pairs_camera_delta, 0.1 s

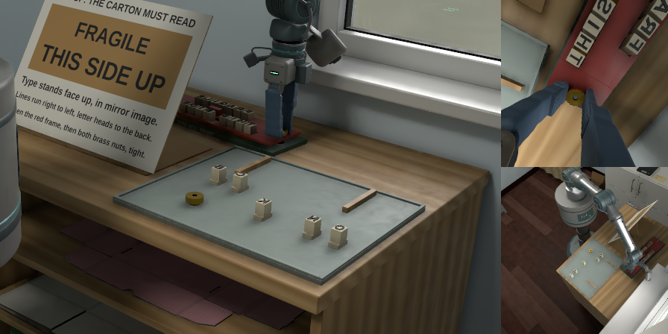R 63 -77 1639, -6 92 38, 43 -32 84, 28. Base. Camera 576, 6 -93 -37

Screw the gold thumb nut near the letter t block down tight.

position x=+5 y=+2 z=-5 rotation rx=-1.6 ry=+28.4 rz=+11.0 grip=-10 | base forward=+0 left=+0 turn_left=+0.0
